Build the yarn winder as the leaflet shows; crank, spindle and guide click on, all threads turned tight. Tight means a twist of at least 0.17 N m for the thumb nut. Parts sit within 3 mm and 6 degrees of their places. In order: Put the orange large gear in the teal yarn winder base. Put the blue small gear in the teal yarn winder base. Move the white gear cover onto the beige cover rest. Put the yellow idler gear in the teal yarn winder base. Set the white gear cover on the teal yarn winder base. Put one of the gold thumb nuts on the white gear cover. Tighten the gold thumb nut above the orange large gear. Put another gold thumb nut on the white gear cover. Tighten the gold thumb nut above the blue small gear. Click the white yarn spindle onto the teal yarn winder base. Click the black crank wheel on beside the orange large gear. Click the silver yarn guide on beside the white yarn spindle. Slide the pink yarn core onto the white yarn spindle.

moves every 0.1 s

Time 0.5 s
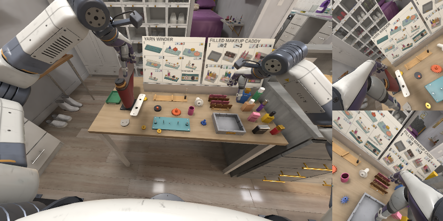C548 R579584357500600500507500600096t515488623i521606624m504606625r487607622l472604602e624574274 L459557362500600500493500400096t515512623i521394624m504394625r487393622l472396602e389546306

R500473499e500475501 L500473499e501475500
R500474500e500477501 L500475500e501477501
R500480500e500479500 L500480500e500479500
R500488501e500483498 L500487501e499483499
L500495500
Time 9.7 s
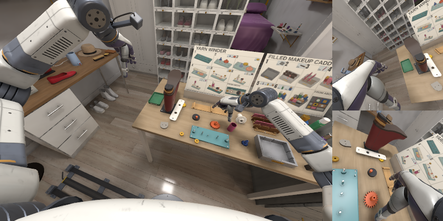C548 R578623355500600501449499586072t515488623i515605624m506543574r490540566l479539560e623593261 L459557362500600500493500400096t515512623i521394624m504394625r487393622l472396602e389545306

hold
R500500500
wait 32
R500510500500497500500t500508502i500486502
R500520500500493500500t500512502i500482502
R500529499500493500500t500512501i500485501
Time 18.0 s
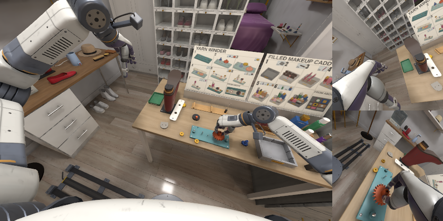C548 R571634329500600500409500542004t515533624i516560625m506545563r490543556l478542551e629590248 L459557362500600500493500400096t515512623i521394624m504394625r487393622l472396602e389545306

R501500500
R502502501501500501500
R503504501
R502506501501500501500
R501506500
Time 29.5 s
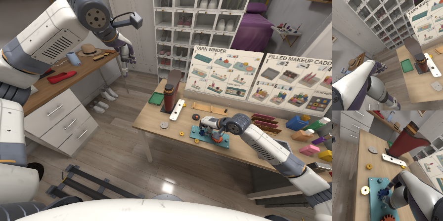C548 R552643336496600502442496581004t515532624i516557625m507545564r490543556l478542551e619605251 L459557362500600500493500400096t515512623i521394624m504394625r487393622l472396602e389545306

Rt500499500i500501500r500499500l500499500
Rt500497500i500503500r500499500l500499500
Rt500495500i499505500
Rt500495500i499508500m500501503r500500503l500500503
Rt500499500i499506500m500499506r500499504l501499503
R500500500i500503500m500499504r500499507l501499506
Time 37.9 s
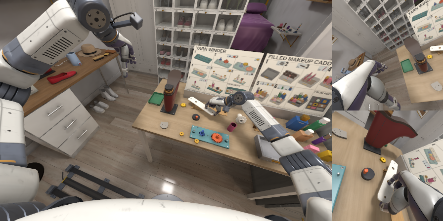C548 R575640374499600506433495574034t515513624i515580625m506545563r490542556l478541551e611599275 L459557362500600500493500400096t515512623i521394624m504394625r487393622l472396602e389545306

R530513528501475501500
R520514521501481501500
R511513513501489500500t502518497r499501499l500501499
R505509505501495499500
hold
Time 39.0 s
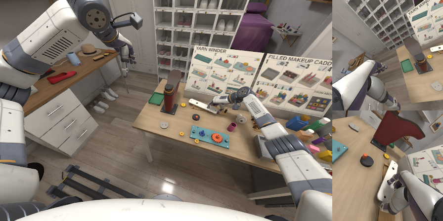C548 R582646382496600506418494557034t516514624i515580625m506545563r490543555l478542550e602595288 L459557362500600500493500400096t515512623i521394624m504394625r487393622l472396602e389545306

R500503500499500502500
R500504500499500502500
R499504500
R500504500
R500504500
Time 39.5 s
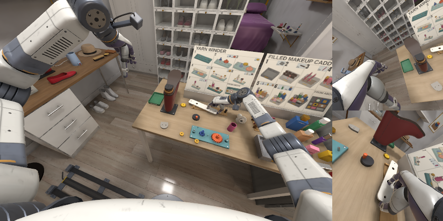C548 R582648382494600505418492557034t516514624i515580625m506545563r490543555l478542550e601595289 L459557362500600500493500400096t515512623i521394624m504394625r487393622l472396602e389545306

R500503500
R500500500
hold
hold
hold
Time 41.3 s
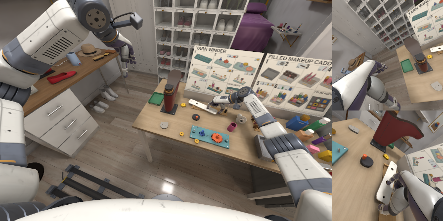C548 R582645382494600505418492557042t515508624i515586625m506543573r490540564l478540558e601595288 L459557362500600500493500400096t515512623i521394624m504394625r487393622l472396602e389545306

R477478508499509499500i500495500
R460482514498515499500t500503500i500498500r500500501
R448488518498519499500t501508500i501493500m500500498r500500499l500500499
R444494520499520498500t500501500i500498500m500499500r500500501l501500500
R443498520499521499500i500501500m500500501l500500501
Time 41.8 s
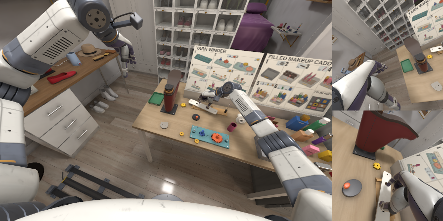C548 R561639390498600503437496577031t515515624i515579625m506543574r490540566l479539559e597596291 L459557362500600500493500400096t515512623i521394624m504394625r487393622l472396602e389545306

R444500520499522499500i500503500m500500501r500500501l500500501
R446503519498522499500i500501500
R449505518498520499500
R456507516499517499500
R465509512499513499500
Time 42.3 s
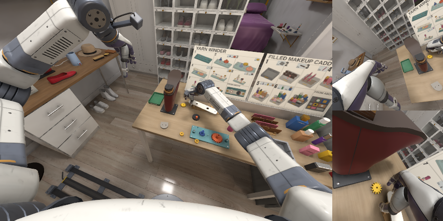C548 R536641398500600501466499594034t515513624i515581625m506544574r490540567l478539560e580596300 L459557362500600500493500400096t515512623i521394624m504394625r487393622l472396602e389545306

R478511508499509500500
R487509505500505500500
R495505502
R498502500
hold
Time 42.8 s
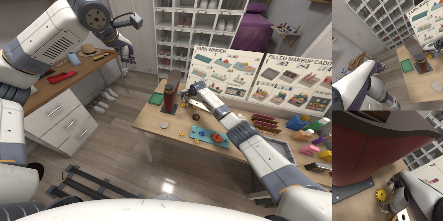C548 R531644400500600500472500596034t515513624i515581625m506544574r490540567l478539560e573596302 L459557362500600500493500400096t515512623i521394624m504394625r487393622l472396602e389545306

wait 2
R501501500
R501503500500501500500
R501505500
R501505499
R501505499
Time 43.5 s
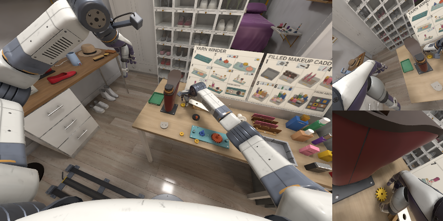C548 R532645400500600500473500596034t515513624i515581625m506544574r490540567l478539560e573597302 L459557362500600500493500400096t515512623i521394624m504394625r487393622l472396602e389545306

R501506500
R500506500
R500506500
R500506500
R500506500
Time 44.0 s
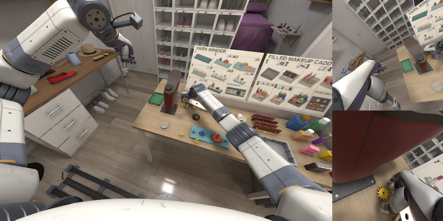C548 R532648400500600500473500596034t515513624i515581625m506544574r490540567l478539560e572598301 L459557362500600500493500400096t515512623i521394624m504394625r487393622l472396602e389545306

R500505500
R500505500
R500505500
R500506500
R500500500
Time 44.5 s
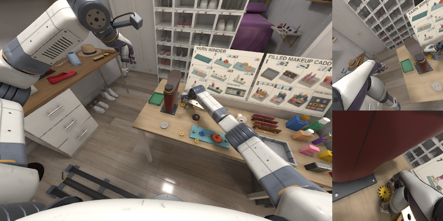C548 R532650400500600501473499596034t515512624i515580625m506544574r490540567l478539560e572598301 L459557362500600500493500400096t515512623i521394624m504394625r487393622l472396602e389545306

hold
hold
hold
hold
hold
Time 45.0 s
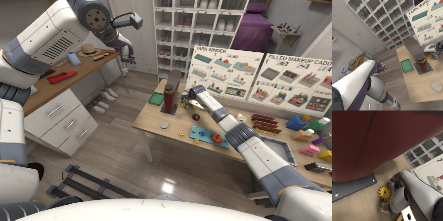C548 R532650400500600500473500596034t515513624i515581625m506544574r490540567l478539560e572598301 L459557362500600500493500400096t515512623i521394624m504394625r487393622l472396602e389545306

Rt500506500i499495500
Ri500495500
Ri500495500
Rt500504500i500495500
Ri500495500
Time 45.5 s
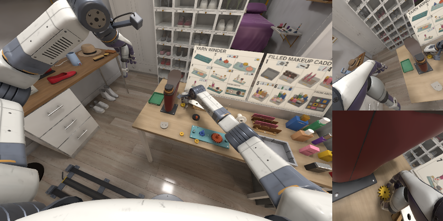C548 R532650400500600500473500596025t515519624i515574626m506544574r490540567l478539560e572598301 L459557362500600500493500400096t515512623i521394624m504394625r487393622l472396602e389545306

Rt500503500i500495500
Rt500504500i500494500
Rt500502500i500497499r500500499
Rt500506499i501493498m500500498r500501498l501500498
Rt500508498i501491498m500500497r500500497
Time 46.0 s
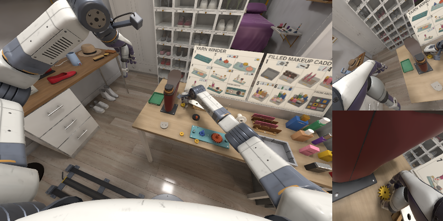C548 R532650400500600500473500596022t515521624i515571625m506544573r490540565l479539559e572598301 L459557362500600500493500400096t515512623i521394624m504394625r487393622l472396602e389545306

Rt501507499i501493499m500500497r500500497l501500497
R500500500m500500497r500500497
Rt501507499i501493499m500500497r500500497l501500497
Rm500500497r500500497
hold
Rt500508499m500500497r500501497l500501498
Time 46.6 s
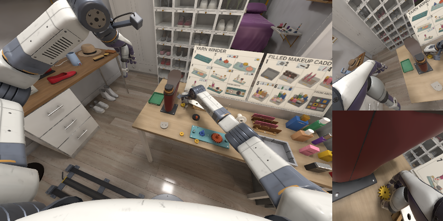C548 R532650400500600500473500596021t515521624i515571625m507544568r490540560l479539555e572598301 L459557362500600500493500400096t515512623i521394624m504394625r487393622l472396602e389545306

R501496500i501492499m500500497
R504488499m500500497r500501498l500501498
R514480495500502500500m500501498r500501498
R529476490500505500500m500501498l500501499
R543477484500507500500
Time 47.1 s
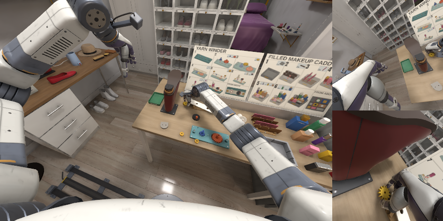C548 R538643398500600500475500597022t515521624i515571625m507545564r490541557l479541552e578598299 L459557362500600500493500400096t515512623i521394624m504394625r487393622l472396602e389545306

R550480480500508500500r499501499l500501499
R553484474499509500500
R550487470499510501500
R546490464499511501500
R539493458500512500500e541503463
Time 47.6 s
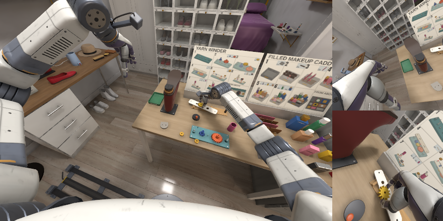C548 R562635385500600500491500600022t515521624i515571625m507545563r490542556l478542551e598601286 L459557362500600500493500400096t515512623i521394624m504394625r487393622l472396602e389545306

R530495450500512500500
R520497444499512500500
R508499441499512500500
R498501441499512500500
R489505441499511500500
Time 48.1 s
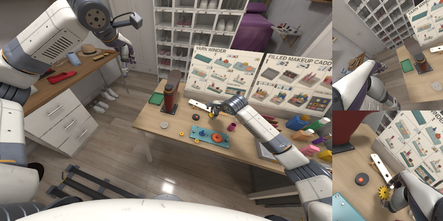C548 R570634358500600501512499599022t515521624i515571625m507545563r490542556l478542551e614603266 L459557362500600500493500400096t515512623i521394624m504394625r487393622l472396602e389545306

R483507442499510500500
R480510447499508500500
R481511457499507500500t501508498r500501499
R485513470499505500500
R490514482
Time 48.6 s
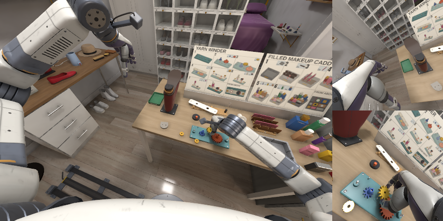C548 R562638335500600501526499597022t515521624i515571626m507545563r490543556l478542551e616607254 L459557362500600500493500400096t515512623i521394624m504394625r487393622l472396602e389545306

R495512491499501500500
R498507497
hold
hold
R500500500
hold
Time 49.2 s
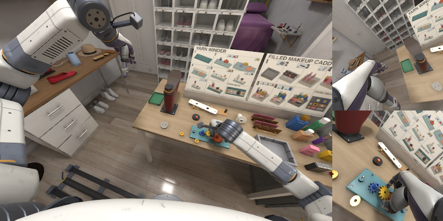C548 R561641332500600500527500596022t515521624i515571626m507545563r490543556l478542551e615609252 L459557362500600500493500400096t515512623i521394624m504394625r487393622l472396602e389545306

R500502500501499499500
R499503500501498498500
R499505500
R499505500e501498500
R500505500
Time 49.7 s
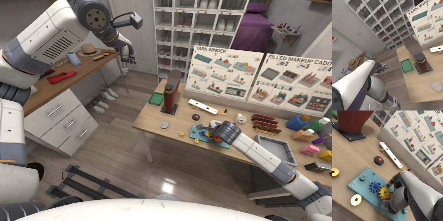C548 R561643332502600501525499597022t515521624i515571626m507545563r490543556l478542551e615609252 L459557362500600500493500400096t515512623i521394624m504394625r487393622l472396602e389545306

R501505500
R500505500
R500505500
R499505500
R500505500
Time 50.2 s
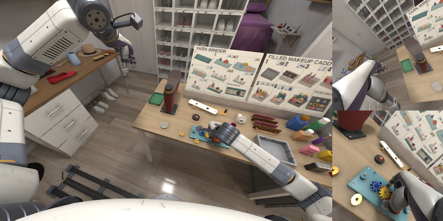C548 R561646332502600501525499597022t515521624i515571626m507545563r490543556l478542551e615609251 L459557362500600500493500400096t515512623i521394624m504394625r487393622l472396602e389545306

R500504500
hold
hold
Rt501504499i500496499
Rt500499500i500499500
Rt500498500i500502500
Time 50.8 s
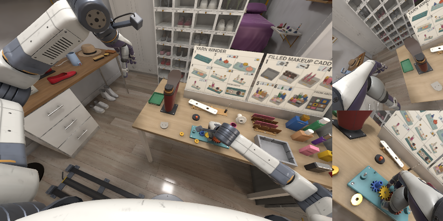C548 R561646332502600501525499597023t515520624i515571625m507545563r490543556l478542551e615609251 L459557362500600500493500400096t515512623i521394624m504394625r487393622l472396602e389545306

Rt500496500i500504500
Rt500494500i500507500m500499503r500499502l500499501
Rt500496501i500506500m500500506r500497503l501497503
Ri500505500m500500506r500498506l500498505
Ri500501500m500500506r500499504l500499503
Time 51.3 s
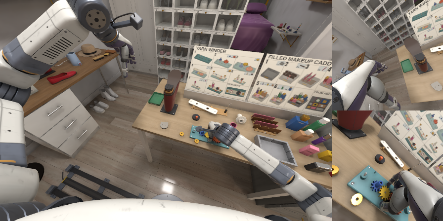C548 R561646332502600501525499597032t515515624i515579625m507544568r490540559l478539554e615609251 L459557362500600500493500400096t515512623i521394624m504394625r487393622l472396602e389545306

R500495502t500494500i500505500m500499505l500500502
R500485507500501500500t500493500i500504500r500500502l501500502
R501478521500503500500t500495500m500500502
R501477539500506500500t500499500r500500502l501500502
R502482554500509501500r500500502l500500502
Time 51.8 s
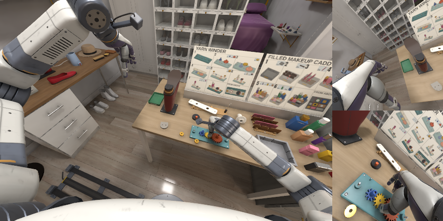C548 R561640340502600501529499596039t515509625i515583625m507544574r490540563l479539557e612609258 L459557362500600500493500400096t515512623i521394624m504394625r487393622l472396602e389545306

R502486563500511501500r500500502
R502491565500511500500r500500502l500500501e470496548
R502495565500510500500e469491547
R503498564501510500500e467489544
R503502564501511500500e464487542
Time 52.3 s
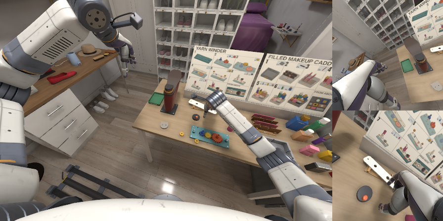C548 R562635371500600499545500589039t515509624i515583625m507544574r490540566l478539559e596607282 L459557362500600500493500400096t515512623i521394624m504394625r487393622l472396602e389545306

R502505559501510500500
R502508552501508500500
R501511539501506500500
R501513525501504500500
R501512513501503500500
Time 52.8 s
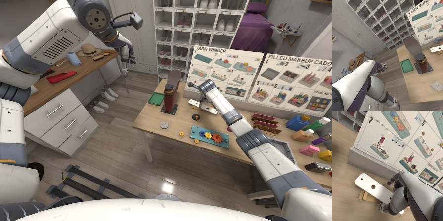C548 R563639394500600499556501583039t515509624i515583625m507544574r490540566l478539559e581600296 L459557362500600500493500400096t515512623i521394624m504394625r487393622l472396602e389545306

hold
R501502501
hold
hold
R500508500
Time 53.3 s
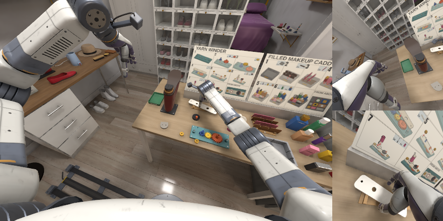C548 R563641395500600500557500582039t515509624i515583625m507544574r490540566l478539559e580600297 L459557362500600500493500400096t515512623i521394624m504394625r487393622l472396602e389545306

R500516500
R500519500
R500515500
R499508500
hold
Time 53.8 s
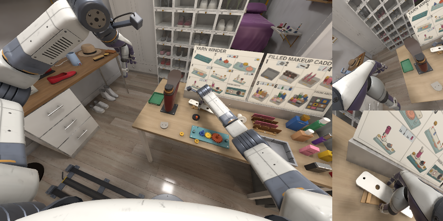C548 R563648395500600500557500582039t515509624i515583625m507544574r490540566l478539559e578602296 L459557362500600500493500400096t515512623i521394624m504394625r487393622l472396602e389545306

R500500500
Rt500504500i500495500
hold
Rt500504500i500495500
Rt500504500i500495500
Ri500495500
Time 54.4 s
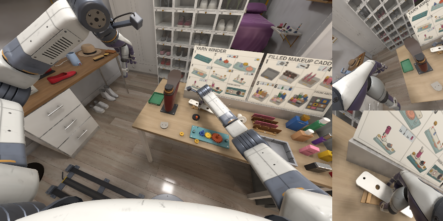C548 R563648395500600500557500582032t515514625i515578625m507544574r490540566l478539559e578602296 L459557362500600500493500400096t515512623i521394624m504394625r487393622l472396602e389545306

Rt500504500i500495500
Rt500502500i500497500
Rt501509499i501491499m500500498r500500498l501500499
Rt501516498i502485497m500500497r500500497l501500497
Rt501518497i502483496m500500497r500500497
Rt501519497i502481496m500500497r500500497l501500497
Rt501519496m500500497r500500497
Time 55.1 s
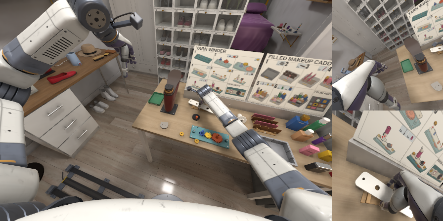C548 R563648395500600500557500582027t515516625i515574625m507544570r490540562l479539556e578602296 L459557362500600500493500400096t515512623i521394624m504394625r487393622l472396602e389545306

Rm500500497r500500497l500501498
Rm500500497r500500497l500500498
hold
Rm500500497r500501498l500501498
R500495498
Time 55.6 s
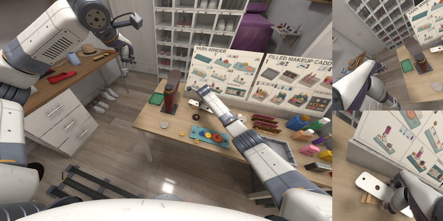C548 R563648395500600500557500582027t515517624i515574626m507544565r490540558l479540552e578602296 L459557362500600500493500400096t515512623i521394624m504394625r487393622l472396602e389545306

R500486495
R499478483500498500500t502518497m500501498r500501499l500501499
R498473466500495500500e529507481
R498475449500493500500e538511471
R498479440500492500500r499501499l500501499
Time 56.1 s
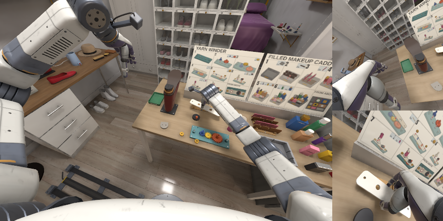C548 R562638383500600501553499585028t515517624i515574626m507545563r490542557l478541551e589605289 L459557362500600500493500400096t515512623i521394624m504394625r487393622l472396602e389545306

R497486436499492500500
R497490434499492500500
R497494435498492501500
R497497434498491501500e532503459
R497500439499492500500e529499462
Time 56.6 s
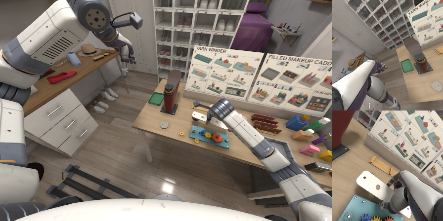C548 R561633348500600500539500592028t515517624i515574626m507545563r490542556l478542551e605610269 L459557362500600500493500400096t515512623i521394624m504394625r487393622l472396602e389545306

R497504445499493500500
R497507458499494500500
R498510473
R499510486499498500500
hold
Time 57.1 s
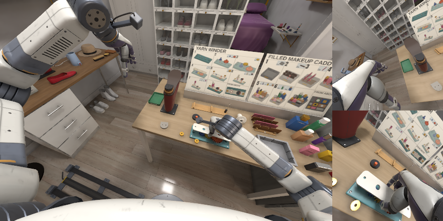C548 R560636333500600500532500595028t515517624i515574626m507545563r490542556l478542551e612609256 L459557362500600500493500400096t515512623i521394624m504394625r487393622l472396602e389545306

hold
hold
R500500500
R500502499500500499500
R499503499500499498500
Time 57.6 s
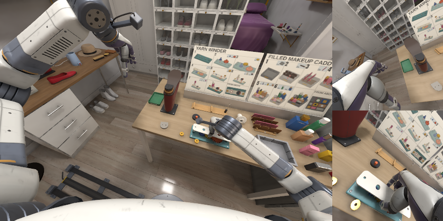C548 R560637333501600500532500595028t515517624i515574626m507545563r490542556l478542551e613610256 L459557362500600500493500400096t515512623i521394624m504394625r487393622l472396602e389545306

R499505499
R499505500
R500506500
R500506500
R500506500
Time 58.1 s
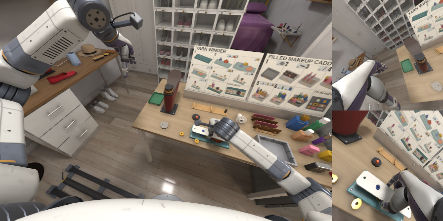C548 R559640332502600500531500595028t515517624i515574626m507545563r490542556l478542551e612610255 L459557362500600500493500400096t515512623i521394624m504394625r487393622l472396602e389545306

R500505500
R500505500
R500505500
R500506500
R500506500
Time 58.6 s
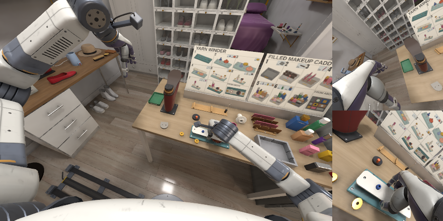C548 R560643333502600500532500595028t515517624i515574626m507545563r490542556l478542551e612611254 L459557362500600500493500400096t515512623i521394624m504394625r487393622l472396602e389545306

R500506500
R500505500
R500505500
R500505500
hold
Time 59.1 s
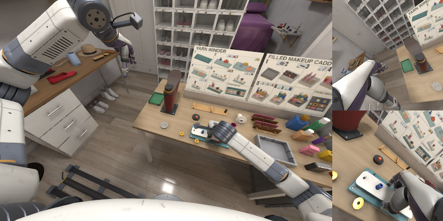C548 R560645333502600500532500595028t515517624i515574626m507545563r490542556l478542551e612611253 L459557362500600500493500400096t515512623i521394624m504394625r487393622l472396602e389545306

R500500500
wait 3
R500500500
hold
Rt500515498i502485497r500501500
Rt500506499i501494499
Rt500499500i500501500r500499500
Rt500497500i500503500r500499500
Rt500495500i500504500
Rt500494500i500507500m500499505r500499502l500499501
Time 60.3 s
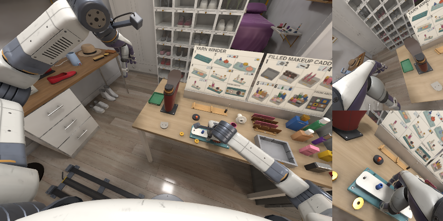C548 R560645333502600500532500595033t515513624i516577626m507545563r490542556l478542551e612611253 L459557362500600500493500400096t515512623i521394624m504394625r487393622l472396602e389545306

Rt500498500i500505500m500499506r500499506l501498505
Rm500500506r500499506l500498504
R500499500m500500506r500500503l501499505
R500493500t500501500m500500505r500500502l501499504
R500486500r500500502l501499504
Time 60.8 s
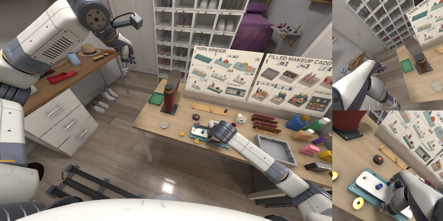C548 R559644333502600500531500595037t515511624i515582626m507544573r490541562l479539557e612611254 L459557362500600500493500400096t515512623i521394624m504394625r487393622l472396602e389545306

R500482500r500500502l500500502
R500482500r500500502l500500501
R500488500m500500501r500500502
hold
hold
